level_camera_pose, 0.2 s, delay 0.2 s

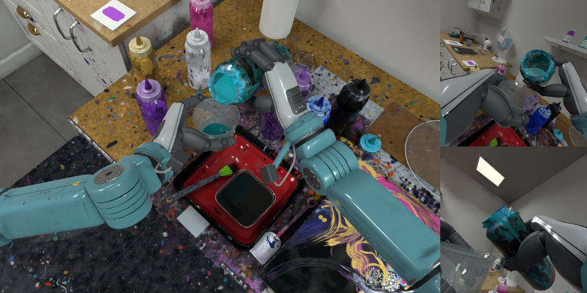R 43 436 372, -67 36 65, 1 -88 48, 44, tips 15 18 123, 20 76 124, 4 77 125. L 15 489 297, 84 45 29, 33 0 -94, 59, tips 15 -10 124, 21 -84 125, 4 -84 125. Camera 1609, 2 89 46, 100 -3 0
R511609343433536565501412548044t500500500i500500500m500500500 L504622324584545529533500406059t500500500i500500500m500500500

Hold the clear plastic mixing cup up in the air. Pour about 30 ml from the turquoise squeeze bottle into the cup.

R510609343432536564504415552029t504542486i501473493m501484495 L504622324584545529533500406044t500495500i500503500m500501500
